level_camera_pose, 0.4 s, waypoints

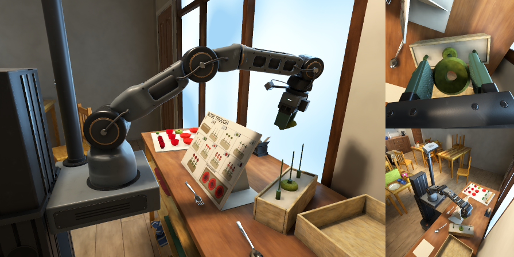R 315 196 747, -20 97 17, 64 0 77, 55. Base. Camera 500, 0 28 96, 100 0 0
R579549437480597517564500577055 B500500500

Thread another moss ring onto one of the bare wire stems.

R592556432487587548596500526046
